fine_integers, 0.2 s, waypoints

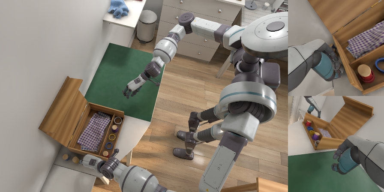R 633 75 89, 20 22 -96, 68 67 29, 17, tips 22 39 153, 30 77 155, 5 76 155. L 705 582 54, 13 1 -99, -99 -4 -13, 36, tips 22 -29 153, 30 -86 155, 5 -85 154. Base. Camera 440 741 1328, 7 -49 -87, -95 -29 9
63282,7492,8883,11556,27801,4236,1718,2162,3917,15299,2995,7719,15501,526,7631,15457,70489,58241,5402,-21896,21131,-1393,3638,2164,-2876,15286,3001,-8571,15452,548,-8537,15433,0,0,0

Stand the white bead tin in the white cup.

63287,7495,8901,11556,27800,4235,1708,2182,3885,15328,2998,7713,15503,522,7645,15461,70350,58200,8001,-21907,21146,-1394,2169,2242,-3802,15112,2982,-7981,15343,564,-8187,15341,-5,6,-1
